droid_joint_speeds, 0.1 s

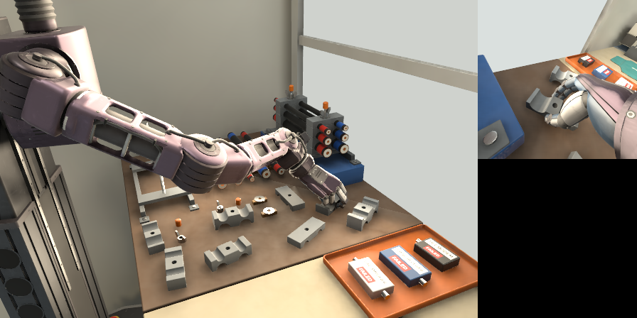R joints 59 12 -78 62 18 -68 116, 647 -38 18, 28 26 -92, 68 -73 0, 31, tips 13 17 104, 20 61 105, 5 61 105, -8 33 50, -18 33 45. Torso joints 702. Base. Camera 379 -788 529, 5 89 -44, 99 -9 -7

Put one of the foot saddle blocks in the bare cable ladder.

[0.02, 0.28, -0.01, 0.52, 0.10, -0.01, -0.22, 0.80, 0.000, 0.000, 0.000, 0.000, 0.000, 0.000, 0.000, 0.000, 0.000, 0.000, 0.000, 0.000, 0.000, 0.000, 0.000, 0.000, 0.000, 0.000, 0.00]
